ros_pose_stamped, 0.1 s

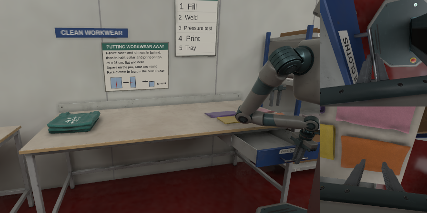R 548 -172 912, 0 0 -100, 1 -100 0, 50. L 146 -3 669, 20 0 -98, -98 -1 -20, 12. Base. Camera -725 997 1285, 95 -19 -24, -20 -98 -2
right_pose: {position: {x: 0.5480, y: -0.1722, z: 0.9118}, orientation: {x: -1.000, y: -0.004, z: -0.002, w: 0.002}}
right_gripper: {position: 0.0496}
left_pose: {position: {x: 0.1462, y: -0.0025, z: 0.6686}, orientation: {x: -0.706, y: 0.701, z: -0.071, w: 0.072}}
left_gripper: {position: 0.0116}
base: {forward: 0.0000, left: 0.0000, turn_left: 0.000}

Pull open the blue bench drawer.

right_pose: {position: {x: 0.5478, y: -0.1722, z: 0.9118}, orientation: {x: -1.000, y: -0.004, z: -0.002, w: 0.002}}
left_pose: {position: {x: 0.1363, y: -0.0022, z: 0.6652}, orientation: {x: -0.707, y: 0.702, z: -0.061, w: 0.063}}
left_gripper: {position: 0.0079}
